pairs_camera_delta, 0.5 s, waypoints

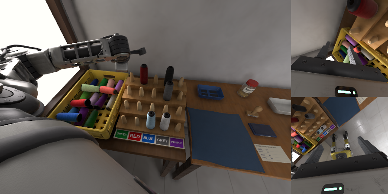R 260 -121 128, 0 67 74, 83 42 -37, 110. L -112 -168 570, -14 -5 99, 0 100 5, 56. Base. Head 34 48. Camera 585, 0 -67 -74

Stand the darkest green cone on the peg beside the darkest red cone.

R: position x=+0 y=+0 z=+0 | L: position x=-73 y=+73 z=+10 rotation rx=-24.6 ry=+8.1 rz=+36.2 grip=+1 | base forward=+0 left=+0 turn_left=+0.0 | head pan=-0.1 tilt=-0.1
